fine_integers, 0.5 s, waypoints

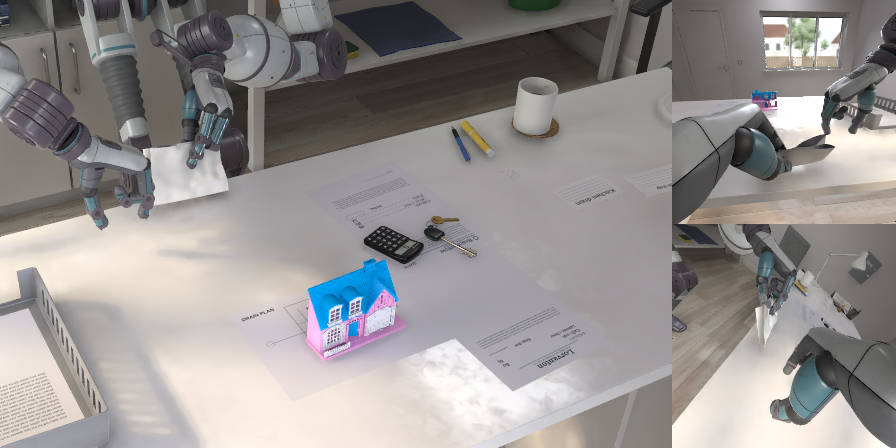R 702 -347 64, 7 0 -100, 4 100 1, 31, tips 21 22 153, 22 93 155, 9 54 93. L 596 -179 72, 32 -51 -80, -95 -18 -27, 0, tips 22 -52 153, 24 -71 156, 9 -56 79. Camera 2104 -780 1106, -69 42 -59, 49 87 5
70202,-34677,6449,684,30745,93,3118,2137,2222,15307,2154,9333,15461,858,5429,9301,59555,-17865,7155,21005,-18944,9051,0,2186,-5165,15338,2412,-7101,15551,875,-5603,7883

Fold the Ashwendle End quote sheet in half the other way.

70179,-34666,6421,663,30757,82,3136,2125,2239,15307,2150,9347,15528,856,5405,9310,62102,-17906,9355,20864,-17101,4527,0,2282,-6507,14849,2598,-5821,15143,874,-5602,7882
